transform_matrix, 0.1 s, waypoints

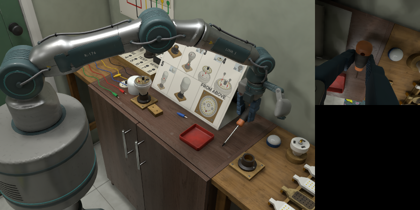R 490 -595 78, 2 0 -100, -38 -93 -1, 31. Base. Camera -466 -731 863, 69 39 -62, 47 -88 -4
matrix: 0.926 -0.376 0.020 0.490 -0.376 -0.927 -0.002 -0.595 0.019 -0.006 -1.000 0.078; gripper: 0.031
base: 0.000 0.000 0.000

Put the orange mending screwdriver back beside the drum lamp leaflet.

matrix: 0.925 -0.379 0.014 0.497 -0.379 -0.925 -0.002 -0.597 0.013 -0.003 -1.000 0.061; gripper: 0.022
